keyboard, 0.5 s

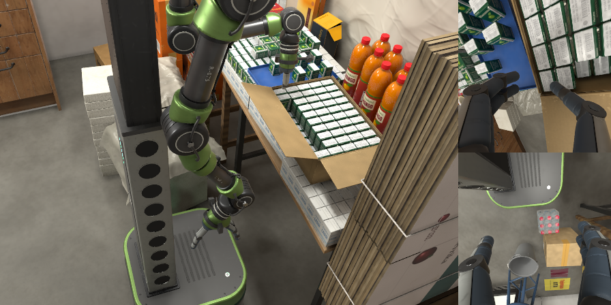R 20 1276 817, 0 100 0, 95 0 33, 126, tips 0 -75 146, 12 74 147, -12 74 147. L 246 964 1295, 6 94 34, -4 35 -94, 47, tips 0 33 145, 12 -32 147, -12 -32 147. Base. Camera 1976, 4 72 69, 100 -5 0

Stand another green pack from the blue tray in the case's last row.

L> a8 w77 i5 e29 l3
